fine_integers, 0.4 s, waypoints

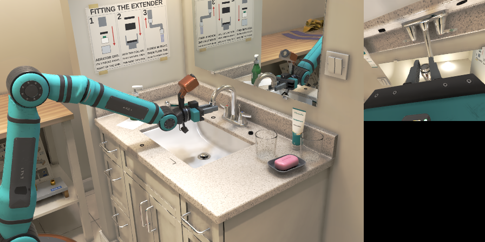R 727 560 104, 81 58 0, -58 81 0, 23. Base. Camera 926 -971 733, -20 89 -41, 98 19 -6
72718,55999,10374,-4867,15182,4920,2290,0,0,0

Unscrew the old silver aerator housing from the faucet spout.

72704,56067,10550,-2254,15580,2269,0,-8,-3,1
